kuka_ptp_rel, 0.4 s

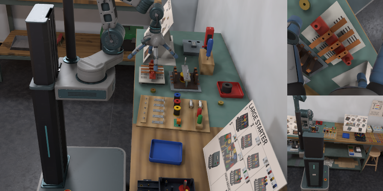R joints -52 58 -20 140 0 60 -101, 372 110 123, 0 0 -100, -10 100 0, 160, tips 0 -93 158, 123 0 139, 0 93 158, -123 0 138. Torso joints 579. Base. Camera 216 -1570 1017, 6 83 -55, 100 -3 6

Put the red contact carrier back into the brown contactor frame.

PTP_REL {A1 -5.20, A2 7.44, A3 7.65, A4 0.79, A5 0.01, A6 -8.33, A7 -1.81}
